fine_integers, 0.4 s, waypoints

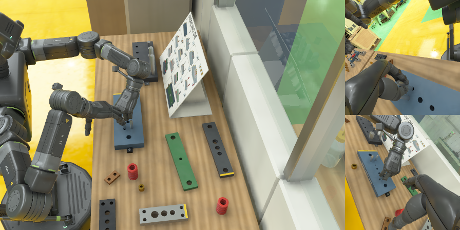R 369 -269 223, 0 1 -100, 91 42 0, 96, tips 15 -12 123, 21 106 124, 4 106 125, -13 107 122, -28 104 102. L 455 -141 83, -3 -6 -100, 71 70 -6, 1, tips 14 -38 124, 24 -52 126, 5 -58 125, -11 -43 56, -22 -42 51. Base. Camera 384 -1108 1163, 19 65 -74, 97 -26 1
36937,-26912,22278,-16855,-26483,-83,9600,1496,-1206,12306,2110,10567,12423,396,10633,12532,-1253,10669,12162,-2814,10436,10223,45524,-14054,8336,-12025,-28977,1022,126,1445,-3841,12412,2370,-5155,12554,538,-5780,12515,-1053,-4300,5576,-2203,-4210,5058,0,0,0

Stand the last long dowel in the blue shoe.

36902,-26978,22275,-16858,-26483,-83,9600,1492,-1200,12307,2112,10562,12425,393,10631,12533,-1256,10666,12164,-2815,10434,10224,45512,-14105,7357,-12018,-28976,1009,0,1445,-4542,12212,2363,-4933,12447,612,-5149,12229,-1073,-4313,5539,-2147,-4170,5083,0,0,0
